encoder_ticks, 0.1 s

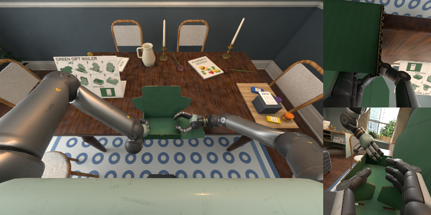R joints 39 43 -79 69 -23 65 100, 465 -89 849, -5 100 0, 96 5 27, 33, tips 0 -23 144, 23 28 146, 0 27 146, -23 28 146. L joints 80 17 -135 116 -55 -80 99, 476 119 823, 79 -1 -62, -1 100 -2, 2, tips 0 6 141, 23 -15 144, 0 -14 148, -23 9 139. Torso joints 779. Base. Head 0 55. Camera 119 0 1498, 58 0 -82, 0 -100 0
2492,2536,1144,2834,1790,2783,3191,33,0,-23,144,23,28,146,0,27,146,-23,28,146,2956,2240,507,3365,1422,1139,3176,2,0,6,141,23,-15,144,0,-14,148,-23,9,139,779,0,0,2048,2049,2674

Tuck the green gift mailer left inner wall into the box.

2487,2533,1141,2825,1793,2790,3186,38,0,-29,145,23,27,146,0,27,146,-23,27,146,2948,2236,511,3353,1419,1159,3167,0,0,-16,128,23,-5,141,0,8,139,-23,8,139,777,0,0,2048,2049,2673
